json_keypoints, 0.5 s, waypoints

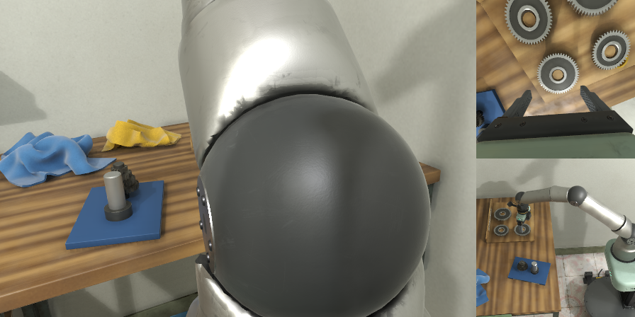R 618 -251 93, 0 -1 -100, -40 -92 0, 98. Base. Camera -121 109 357, 85 -38 -35, -42 -90 -5
{"arm": {"points": [617.7, -250.8, 212.8, 641.3, -197.3, 92.5, 594.5, -305.6, 93.0]}, "base": [0.0, 0.0, 0.000]}

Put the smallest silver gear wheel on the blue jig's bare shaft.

{"arm": {"points": [617.6, -250.9, 212.7, 641.2, -197.4, 92.5, 594.4, -305.7, 93.0]}, "base": [0.0, -74.0, 0.000]}
